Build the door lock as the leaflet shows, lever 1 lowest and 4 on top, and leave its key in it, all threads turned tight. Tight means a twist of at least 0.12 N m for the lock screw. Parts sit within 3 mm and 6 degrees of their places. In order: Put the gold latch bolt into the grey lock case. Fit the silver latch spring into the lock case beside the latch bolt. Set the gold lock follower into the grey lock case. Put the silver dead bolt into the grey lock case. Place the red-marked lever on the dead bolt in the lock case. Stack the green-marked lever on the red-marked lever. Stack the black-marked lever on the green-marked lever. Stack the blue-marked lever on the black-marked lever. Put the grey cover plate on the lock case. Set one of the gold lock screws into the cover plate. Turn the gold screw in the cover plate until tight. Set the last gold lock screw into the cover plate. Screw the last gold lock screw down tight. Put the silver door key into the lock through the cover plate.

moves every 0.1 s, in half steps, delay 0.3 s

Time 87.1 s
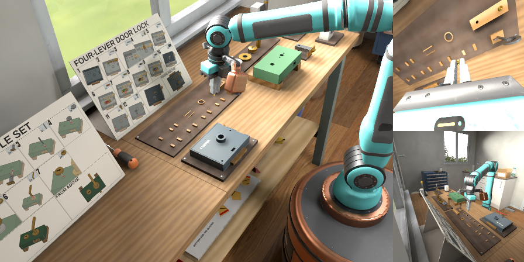C541 R506703534490600501576507565008

R508494392502456488500
R508494394499456490500
R506494392499456492500
R507496388499456496500
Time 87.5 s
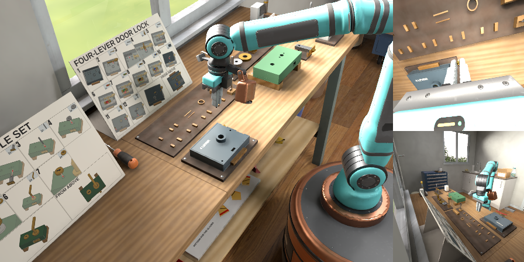C541 R507702512495600501554502584008

R505498382498454498500
R506500376498456500500
R507502370498456500500
R505506368500460500500
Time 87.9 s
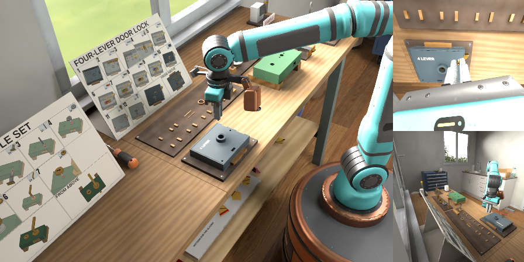C541 R508701496500600501534500594008

R504510374500462500500
R504516394498468500500
R504520420498474500500
R504520454
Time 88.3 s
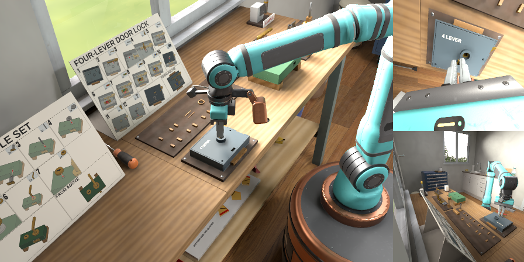C541 R508702475500600500509500600008

R503516478
R503510496
hold
hold
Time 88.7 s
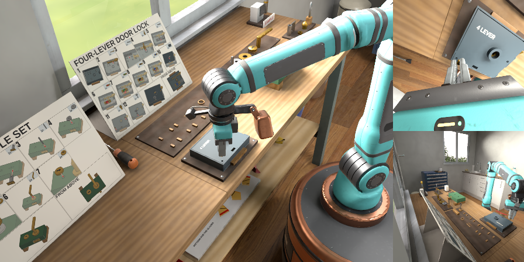C541 R509705459500600500492500600008

hold
R502502500
R502508500
R502514500
R504514501
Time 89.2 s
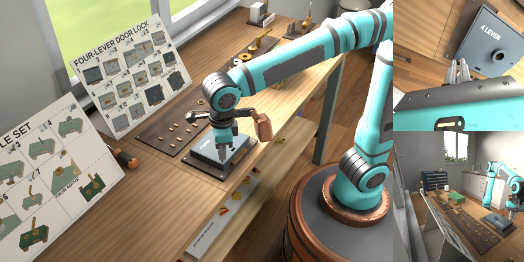C541 R509707459500600500492500600008

R504514501
R504512501
R502508500
hold
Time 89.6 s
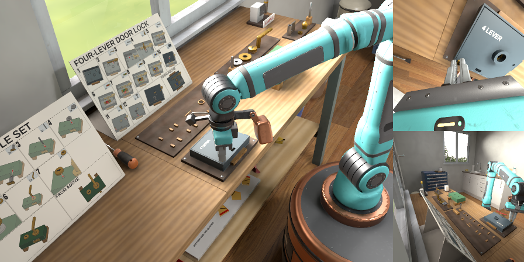C541 R509709459500600500492500600008

hold
R502500500498544500500
R502500500498590500500
R502500500500626500500
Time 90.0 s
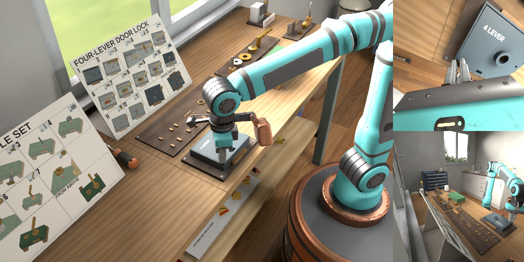C541 R509710459500600500492500600008

R502500500500636500500
R502500500500638500500
R502500500500638500500
R502500500500638500500
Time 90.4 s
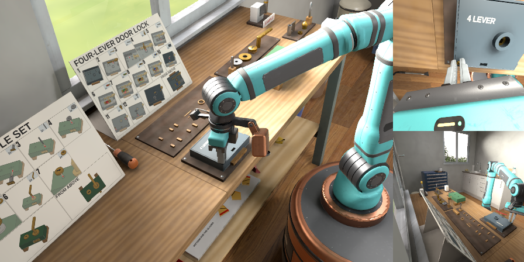C541 R509710459500600500540500592008

R502500500500638500500
R502500500500640500500
R502500500500640500500
R502500500500640500500
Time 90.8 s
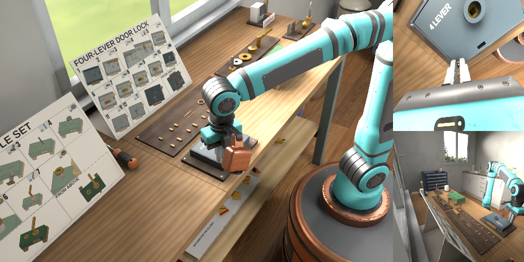C541 R509711459501600500594500535008

R502500500502638500500
R502500500502638500500
R502500502502638500500
R502500500502638500500
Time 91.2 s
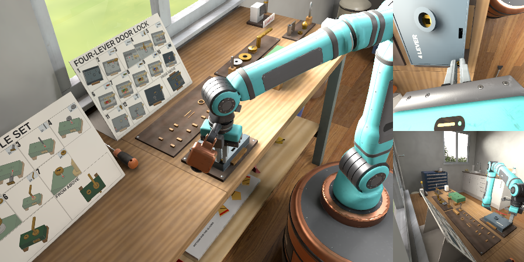C541 R509711459501600499590499456008

R502500500502638500500
R502500500502638500500
R502500500502640500500
R502500500502640500500
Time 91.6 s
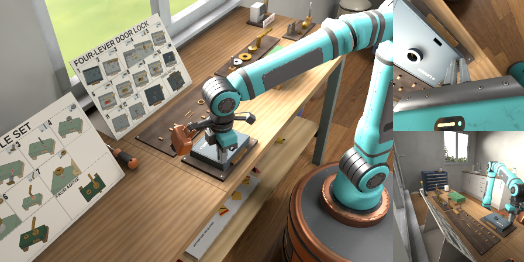C541 R509711459501600499530499405008

R502500502502640500500
R502500502500638500500
R502500500500638500500
R502500500500638498500
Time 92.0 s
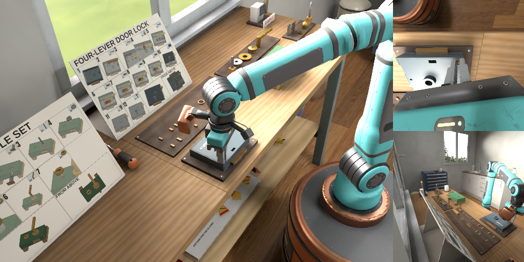C541 R509711459500600499452499412008

R502500500502638498500
R502500500500638498500
R502500500500638498500
R502500500500640498500
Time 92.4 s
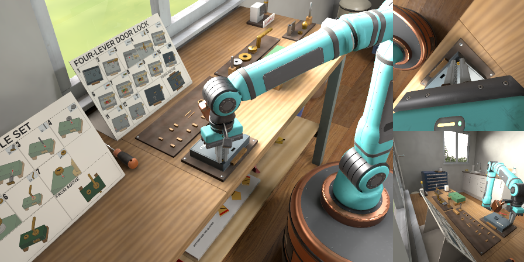C541 R509711459500600499403499474008

R502500500500640498500
R502500500500618500500
R502500500500576500500
hold
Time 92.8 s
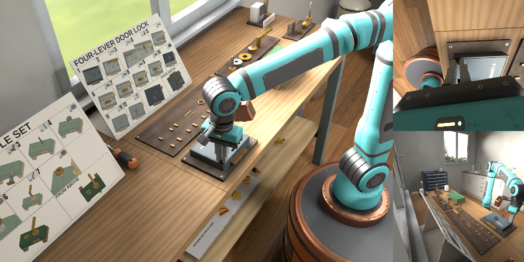C541 R509711459500600499415500552008

hold
hold
hold
R502500500500454500510
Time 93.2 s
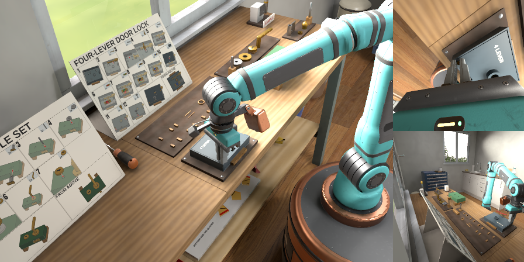C541 R509711459500600499444500583008

R502498500502406500508
R504498501502370500500
R504496501500362502500
R504496501500362502500
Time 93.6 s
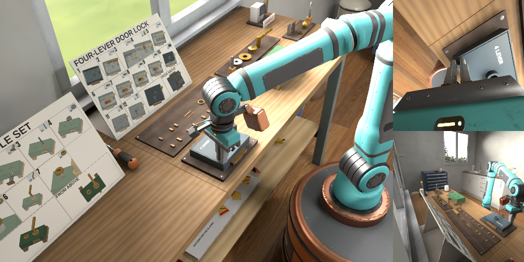C541 R509711459500600499435501576018

R502496500500362500500
R502496498500362500500
R502498498500364500500
R502498500500364502500
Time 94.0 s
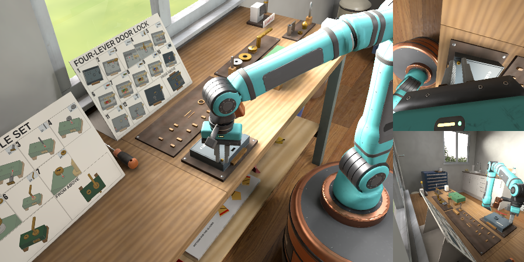C541 R509711459500600500400500506016

R502498500500364502500
R502496500500362502500
R502496500500362500500
R504498501500362500500
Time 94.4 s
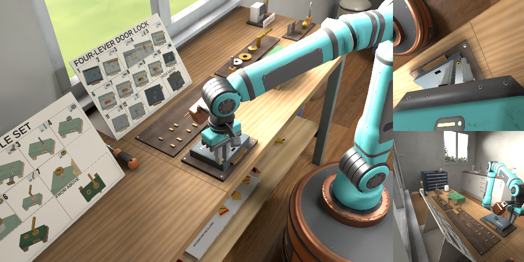C541 R509711459500600500434500425016

R504498501500364500500
R504498501500364500500
R502496500498364500500
R502496500498364500500
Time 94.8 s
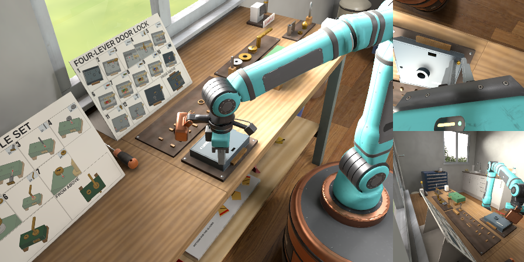C541 R509711459500600500499500400016

R502498500498364500500
R502498500500362500500
R502498500500362500500
R502498500500362500500
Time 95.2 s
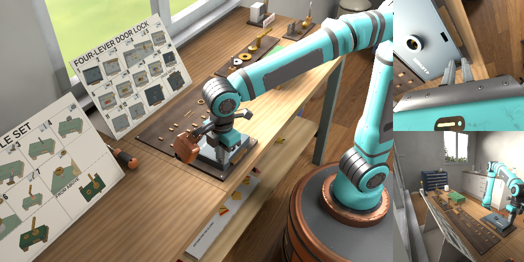C541 R509711459500600500571500430016

R502498500498364500500
R502496500498364500500
R502496500500364500500
R502496498500364500500
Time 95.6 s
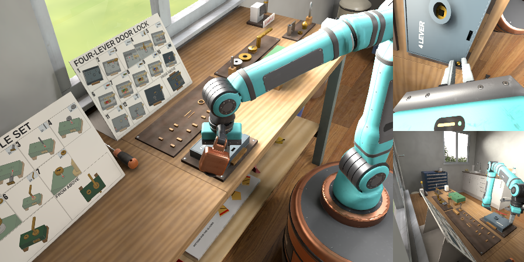C541 R509711459500600500600500503016

R504498499500364500500
R502498498500362500500
R502498500500362500500
R502498500502410500484
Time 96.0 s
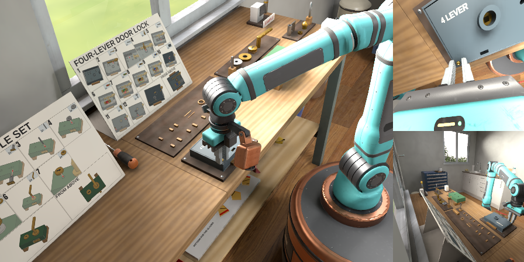C541 R509711459500600500567500574016

R502498500502498500500
R504498501500580500500
R504498501500624500500
R504498501500636500500
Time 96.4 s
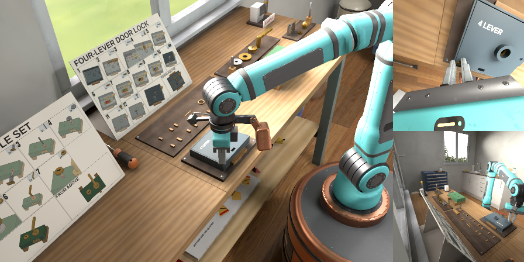C541 R509711459500600500505500600008

R504498501500638500500
R504498501500640500500
R502498500500638500500
R502498500500638500500
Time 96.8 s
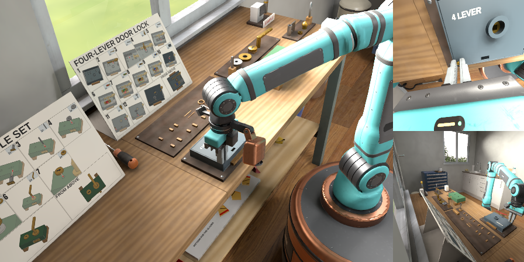C541 R509711459500600500566500575008

R502498500500638502500
R502498500500638502500
R502498500500638502500
R502498500500638502500
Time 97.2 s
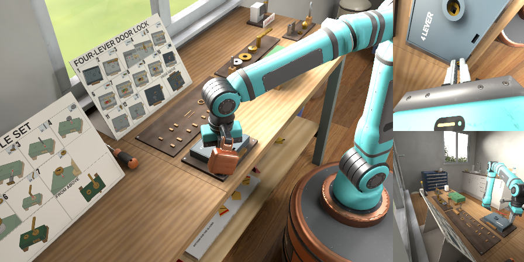C541 R509711459501600500600499504008

R502498500500636502500
R502498500502636500500
R502498500502636500500
R502498500502638500500
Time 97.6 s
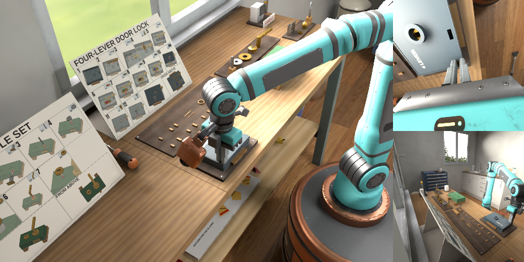C541 R509711459500600500571500430008

R502498500502638502500
R502498500500638502500
R502498500500638500500
R502498500500638500500
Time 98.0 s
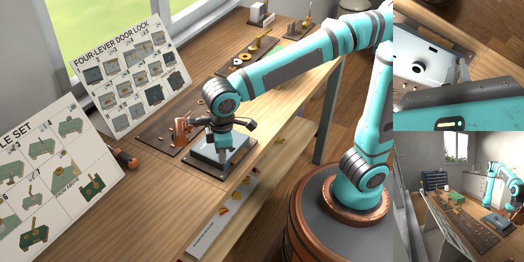C541 R509711459500600500499500400008

R502498500500636498500
R502498500502636500500
R502498500502636500500
R502498500502638500500
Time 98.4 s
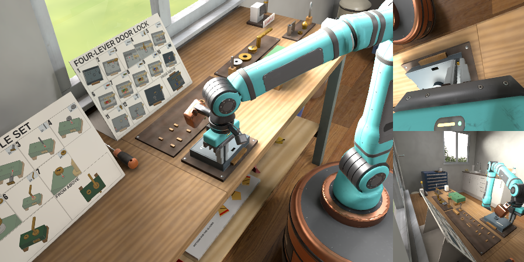C541 R509711459500600499427499432008

R504498501500638500500
R504498501500638500500
R504498501500638500500
R504498501500632500500
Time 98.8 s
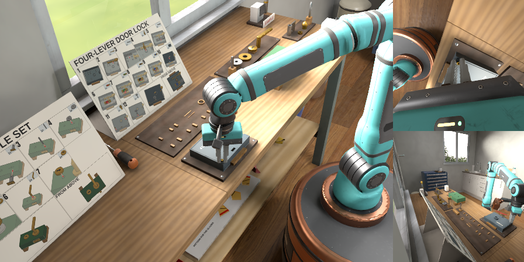C541 R509711459500600500400500506008

R502498500498596500500
R502498500498552500500
hold
hold
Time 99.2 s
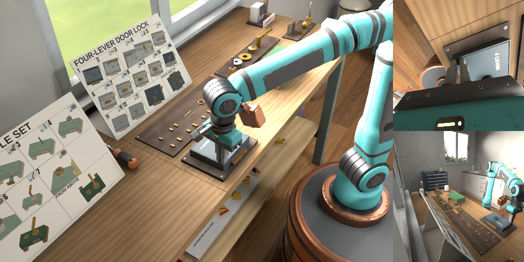C541 R509711459499600501434499575008

hold
R504498501500454500510
R504498501500408500508
R504498501500370500500
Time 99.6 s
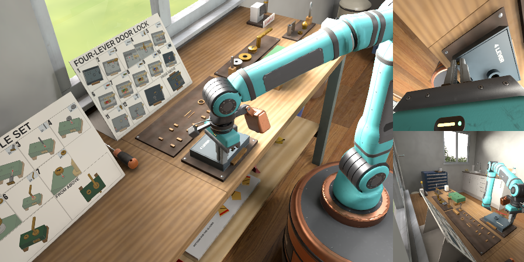C541 R509711459500600500445500584008

R502496500500362500500
R502496500502360502500
R502496500502360502500
R502498500500360502500
